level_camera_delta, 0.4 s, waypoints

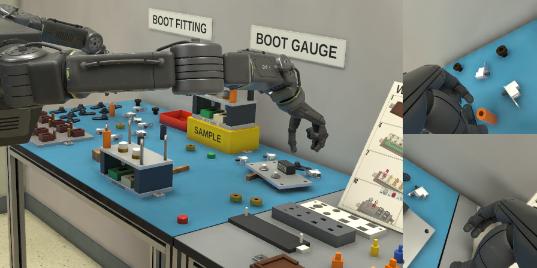R 251 428 1467, 0 100 0, 92 0 39, 42, tips 13 12 104, 20 66 106, 5 67 106, -8 34 55, -18 33 50. L -279 462 2156, 2 100 -3, -47 -2 -88, 20, tips 12 -16 104, 13 -62 105, 6 -36 62, -8 -34 55, -18 -33 50. Base. Camera 549, 1 27 96, 100 -4 0

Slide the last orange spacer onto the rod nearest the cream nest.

R500500500500500500501t500500500i500500500m501500500l500500500 L500512520503494502501t500500500i500500500m500499499r500500500l500500499 B500500500
